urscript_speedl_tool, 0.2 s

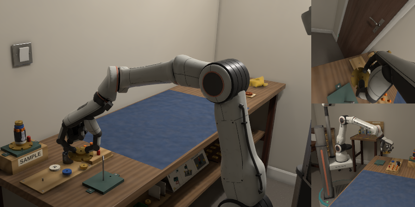R -240 583 1141, 3 100 -1, -100 3 3, 15, tips 24 41 155, 26 90 156, 9 64 89, -14 61 79, -31 60 72. Base. Camera 703, 1 33 95, 100 -3 0

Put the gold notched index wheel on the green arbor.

speedl(in_tool([-0.007, -0.164, -0.034, 0.05, 0.01, -0.38]), a=5)
rq_move(255)
set_thumb([0.000, 0.000, 0.000])
set_index([0.000, 0.000, 0.000])
set_middle([0.000, 0.000, 0.000])
set_ring([0.000, 0.000, 0.000])
set_little([0.000, 0.000, 0.000])
set_base([0.000, 0.000, 0.00])
